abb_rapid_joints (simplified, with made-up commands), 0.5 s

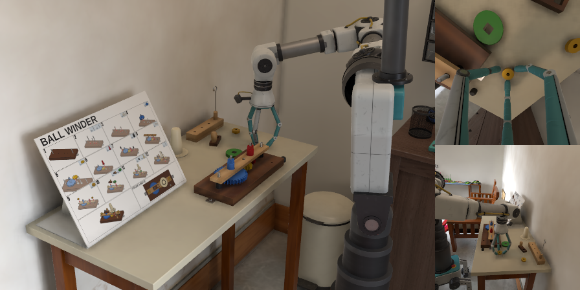R joints 68 94 -77 110 -93 77 -65, 374 -465 18, 0 0 -100, -15 -99 0, 36, tips 0 -25 200, 22 12 199, -21 12 200. Torso joints 300. Base. Camera 63 1324 869, 23 -88 -43, -97 -25 1
MoveAbsJ [68.2,93.9,-76.8,109.8,-93.4,77.5,-64.7], v10, fine, tool0;
g_MoveTo 36.3;
Set_thumb [0.0,-24.5,199.6];
Set_index [21.7,12.4,199.3];
Set_middle [-20.9,12.0,199.6];
Set_torso [300.2];
Set_base [0.0,0.0,0.0];

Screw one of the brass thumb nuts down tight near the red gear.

MoveAbsJ [67.8,93.7,-77.1,109.7,-93.6,76.8,-64.6], v10, fine, tool0;
g_MoveTo 12.2;
Set_thumb [0.0,-18.7,199.7];
Set_index [19.7,10.8,199.5];
Set_middle [-17.4,9.8,198.8];
Set_base [-0.1,0.0,0.0];
